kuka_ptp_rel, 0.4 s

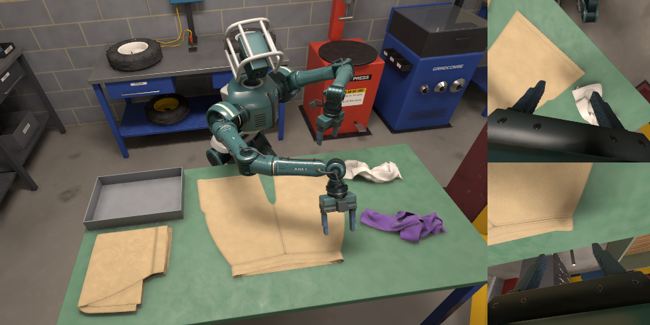R joints 99 29 -90 57 65 -85 67, 683 -313 947, 40 -34 -85, 64 77 0, 81. L joints 116 14 -91 85 -65 97 -120, 434 9 1012, 0 0 -100, 21 98 0, 80. Torso joints 265. Base. Camera 869 -935 1823, -51 52 -69, 74 67 -5

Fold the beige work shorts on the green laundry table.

R: PTP_REL {A1 -2.90, A2 1.47, A3 -0.20, A4 2.31, A5 -1.53, A6 2.07, A7 2.00}
R: GRIP(54.7)
L: PTP_REL {A1 -6.24, A2 3.56, A3 -1.42, A4 4.28, A5 -6.57, A6 -3.54, A7 -15.19}
L: GRIP(54.6)
